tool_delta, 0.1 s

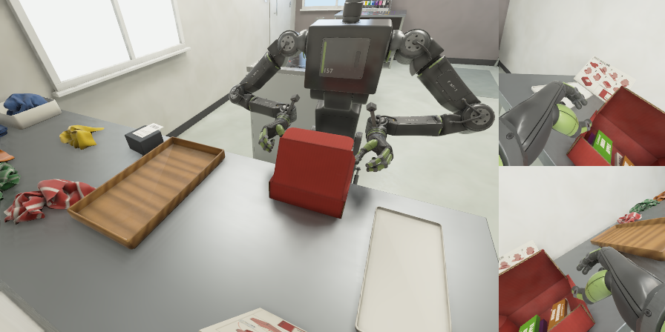R 68 475 731, 14 33 -93, -95 -23 -22, 33, tips 15 23 125, 24 71 126, 6 71 126, -10 41 66, -21 39 59. L 327 473 613, -80 30 -53, -48 22 85, 29, tips 15 -25 124, 24 -69 126, 6 -69 125, -10 -40 66, -22 -39 59. Base. Camera 1450, -3 60 80, 100 6 0

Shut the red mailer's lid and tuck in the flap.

R506518502512487495502t500499500i500500500m500500500l500500500 L506485501488487505496t500498500i500502500m500501500r500500500l501500499 B500500500
